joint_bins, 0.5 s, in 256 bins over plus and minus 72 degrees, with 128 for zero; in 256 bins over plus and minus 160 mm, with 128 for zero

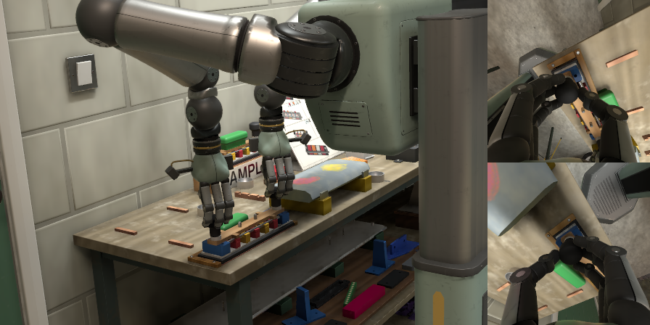R joints 104 29 -116 127 -66 -2 37, 393 -115 97, 1 1 -100, -84 54 0, 31, tips 0 -22 144, 23 16 145, 0 27 147, -23 13 144. L joints 108 27 -122 127 -62 0 -25, 393 117 96, 0 -1 -100, 86 -51 0, 31, tips 0 22 144, 23 -15 144, 0 -27 147, -23 -15 145. Torso joints 789. Base. Camera -568 1221 585, 60 -76 -25, -79 -60 -6

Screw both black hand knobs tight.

124 130 134 129 122 127 236 32 128 128 128 128 128 128 128 128 128 128 128 128 135 124 120 130 137 129 23 33 128 128 128 128 128 128 128 128 128 128 128 128 127 128 128 128
